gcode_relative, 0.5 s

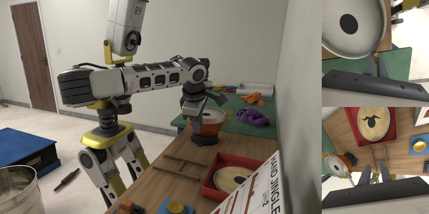R 456 -149 235, 0 37 -93, 0 -93 -37, 26. L 334 326 180, 0 -1 -100, -93 37 0, 11. Base. Camera 629 -763 504, -43 85 -30, 90 44 -2

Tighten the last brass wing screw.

T2 G91 G1 X0.7 Y0.9 Z0.0 A0.3 B0.0 C1.6 S26.4
